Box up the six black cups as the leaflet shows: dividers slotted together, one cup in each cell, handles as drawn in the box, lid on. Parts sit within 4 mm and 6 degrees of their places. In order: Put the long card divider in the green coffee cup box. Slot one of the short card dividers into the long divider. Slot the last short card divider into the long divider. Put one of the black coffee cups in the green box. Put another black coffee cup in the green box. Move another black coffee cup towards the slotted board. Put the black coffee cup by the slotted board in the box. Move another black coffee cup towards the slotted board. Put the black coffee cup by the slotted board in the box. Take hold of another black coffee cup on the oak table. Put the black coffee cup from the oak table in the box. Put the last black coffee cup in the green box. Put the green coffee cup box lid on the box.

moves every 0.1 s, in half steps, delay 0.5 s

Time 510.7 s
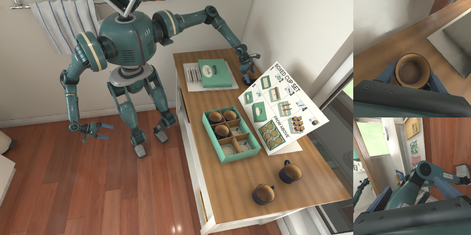C552 R389754419586550511452586486110e342671464 L632700493547579460435501424074e553620553

L496442495505526507500
L495464498508540508500
L491484495510552509504
L491494495515558509500
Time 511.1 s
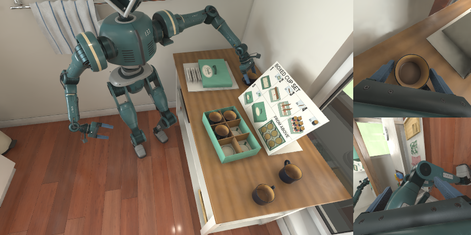C552 R389754419586550511452586486110e342671464 L632696493548579461435502424095e551618555

L492498497516560506500
L493500499516560506500
L494502501517560504503
L494502501518558501500
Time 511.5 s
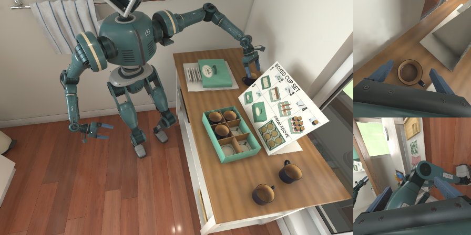C552 R389754419586550511452586486110e342671464 L631686493538582457423502436095e551617555

L495502502518558501500e526510445
L495502502517558499500
L496500502518558496500
L495504504517558495500
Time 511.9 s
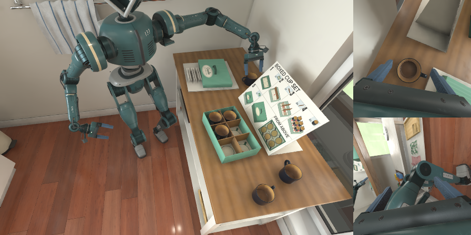C552 R389754419586550511452586486110e342671464 L629686492511589455402501479102e557622546

L498502505516558493503
L500502504516558491500
L500502504515558489500
L500500504513558490500
